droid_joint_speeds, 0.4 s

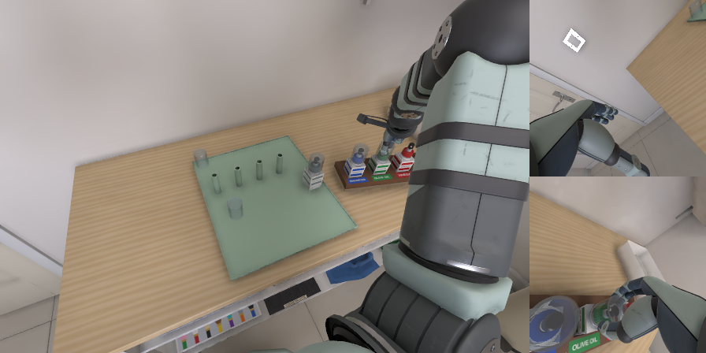R joints 150 28 -43 101 10 -4 18, 377 -628 120, 0 0 -100, 33 -94 0, 34, tips 13 15 104, 20 61 105, 5 62 105, -9 36 47. L joints 158 -8 -42 124 -39 -5 -15, 457 326 204, 0 0 -100, -100 0 0, 81, tips 13 10 103, 18 -89 104, 3 -89 105, -11 -90 102. Torso joints 668. Base. Head -33 48. Camera 119 -44 599, 56 -36 -75, -54 -84 0

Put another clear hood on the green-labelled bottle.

[-0.01, -0.01, 0.01, -0.02, 0.02, -0.04, 0.02, 0.57, -0.005, -0.046, 0.010, 0.003, 0.026, 0.005, 0.000, 0.026, 0.008, 0.000, 0.000, 0.000, 0.00, 0.00, 0.00, 0.00, 0.00, 0.00, 0.00, 0.00, 0.000, 0.000, 0.000, 0.000, 0.000, 0.000, 0.000, 0.000, 0.000, 0.000, 0.000, 0.000, 0.000, 0.000, 0.000, 0.000, 0.00, 0.00]
